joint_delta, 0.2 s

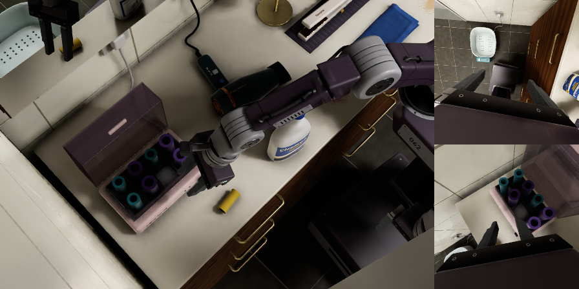R joints 14 51 62 -6 41 1, 640 -347 132, 40 -17 -90, -21 -97 9, 45. L joints -24 16 99 0 66 24, 383 46 214, 0 0 -100, 0 -100 0, 110. Torso joints 666. Camera 803 -13 1232, -22 -31 -92, -82 58 0

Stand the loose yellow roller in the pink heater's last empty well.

R502507473544587398500
